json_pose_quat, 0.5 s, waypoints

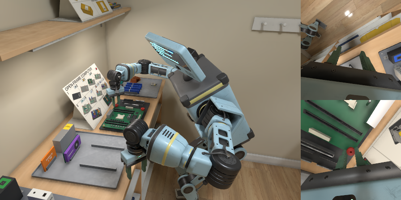R 551 -247 48, 0 0 -100, 92 39 0, 24. L 459 411 112, 1 0 -100, 89 46 1, 58. Base. Camera 492 1002 786, -12 -86 -50, -99 13 2
{"right": {"position": [0.551, -0.247, 0.048], "rotation": [0.001, 0.551, 0.835, 0.000], "gripper": 0.024}, "left": {"position": [0.459, 0.411, 0.112], "rotation": [0.002, 0.519, 0.855, 0.002], "gripper": 0.058}, "base": [0.000, 0.000, 0.000]}

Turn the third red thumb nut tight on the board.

{"right": {"rotation": [0.001, 0.780, 0.626, -0.001], "gripper": 0.000}}
